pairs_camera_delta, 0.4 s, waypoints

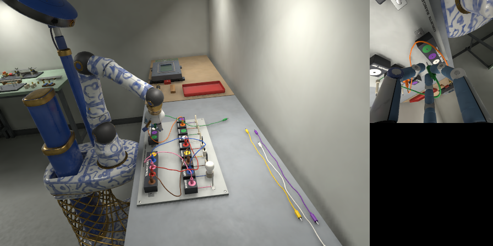R -152 9 1109, -12 45 89, -57 -76 31, 14, tips 0 -23 146, 11 -1 144, -12 0 144. Base. Camera 702, -7 -85 -52

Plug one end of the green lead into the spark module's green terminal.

position x=-13 y=+29 z=+27 rotation rx=+3.0 ry=-1.4 rz=+0.2 grip=-2 thumb thumb_x=+0 thumb_y=+0 thumb_z=+0 index index_x=-20 index_y=-3 index_z=-11 middle middle_x=+20 middle_y=-3 middle_z=-11 | base forward=+0 left=+0 turn_left=+0.0
